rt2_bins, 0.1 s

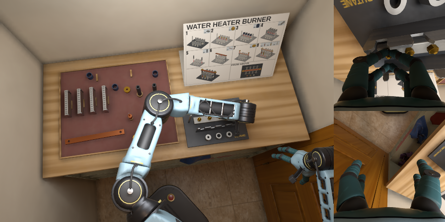R 545 -79 136, 0 0 -100, 0 100 0, 112, tips 19 -66 131, 19 66 131, -19 66 131, -19 -66 131. L 567 218 49, 21 20 -96, -70 71 0, 0, tips 19 6 128, 19 -9 128, -19 -4 130, -19 5 130. Base. Camera 150 175 1077, 21 22 -95, 73 -68 0

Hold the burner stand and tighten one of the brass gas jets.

0 128 128 128 128 128 128 0 128 128 128 128 128 128 128 128 128 128 128 128 128 128 128 128 128 128 255 128 134 130 128 118 132 128 118 133 128 138 133 128 128 128
